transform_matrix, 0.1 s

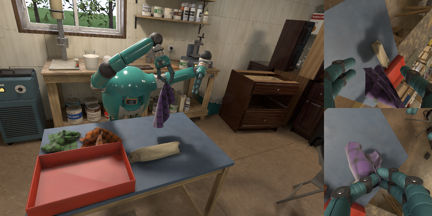R 475 103 359, 26 30 -92, 57 72 40, 0, tips 0 -6 143, 12 7 144, -12 6 146. L 492 297 309, 46 -45 -77, 66 -40 63, 80, tips 0 49 146, 12 -48 147, -12 -48 147. Base. Camera 1330 -352 689, -79 40 -46, 40 91 11
right matrix: -0.776 0.573 0.265 0.475 0.631 0.716 0.299 0.103 -0.018 0.399 -0.917 0.359; gripper: 0.000; thumb: 0.000 -0.006 0.143; index: 0.012 0.007 0.144; middle: -0.012 0.006 0.146
left matrix: 0.593 0.662 0.459 0.492 0.798 -0.405 -0.447 0.297 -0.110 0.631 -0.768 0.309; gripper: 0.080; thumb: 0.000 0.049 0.146; index: 0.012 -0.048 0.147; middle: -0.012 -0.048 0.147
base: 0.000 0.000 0.000

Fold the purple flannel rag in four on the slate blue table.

right matrix: -0.742 0.620 0.254 0.478 0.670 0.668 0.325 0.094 0.032 0.411 -0.911 0.360; thumb: 0.000 0.010 0.134; index: 0.012 -0.005 0.139; middle: -0.012 -0.009 0.138
left matrix: 0.544 0.729 0.417 0.486 0.806 -0.315 -0.502 0.293 -0.234 0.608 -0.758 0.303; gripper: 0.082; thumb: 0.000 0.050 0.146
